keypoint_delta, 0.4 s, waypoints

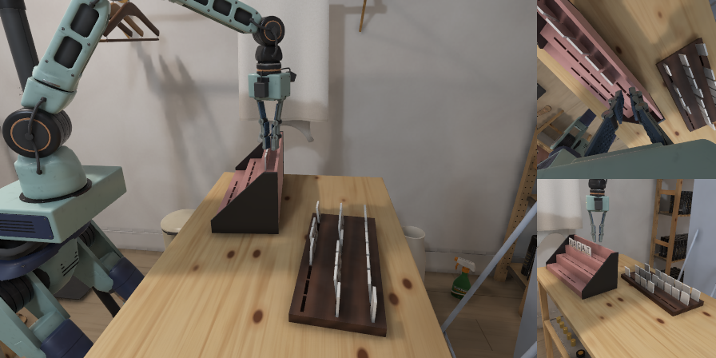R -1 265 902, 0 100 0, 87 0 -50, 15. Base. Camera 482, -1 38 92, 100 3 0

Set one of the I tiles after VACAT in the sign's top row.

R520500433518501509482499479 B500500500
